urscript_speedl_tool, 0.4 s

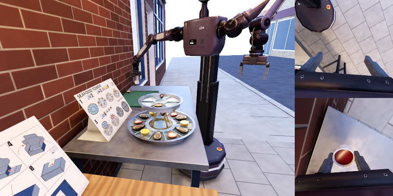R -148 401 1802, 0 100 -1, 94 1 34, 52. L 609 204 887, 0 100 0, 69 0 -72, 110. Base. Camera 482, -2 33 95, 100 5 0

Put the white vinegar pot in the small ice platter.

speedl(in_tool([0.003, 0.002, 0.000, 0.00, 0.00, 0.00]), a=5) # right
rq_move(153) # right
speedl(in_tool([0.003, -0.002, -0.001, 0.00, 0.00, 0.00]), a=5) # left
rq_move(0) # left
set_base([0.008, 0.007, 0.000])
